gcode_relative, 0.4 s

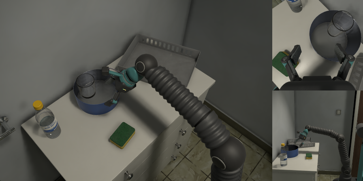R 650 80 924, 49 44 -76, 74 -66 10, 90. Camera 157 412 1720, 42 -43 -80, -71 -71 0

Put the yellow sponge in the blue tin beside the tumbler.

G91 G1 X-51.3 Y5.3 Z-6.0 A-3.1 B-0.7 C15.2 S96.0
